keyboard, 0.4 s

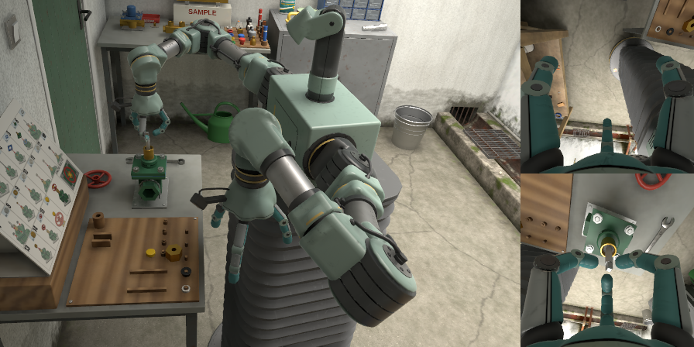R -282 753 1232, -1 100 0, 7 0 100, 28, tips 0 -23 132, 19 10 132, -19 10 132. L 25 601 628, 0 100 0, -73 0 68, 142, tips 0 82 147, 71 -41 147, -71 -41 147. Base. Camera 967, 5 57 82, 100 -9 0

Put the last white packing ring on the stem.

R> d27 f9 s67 q1 z2
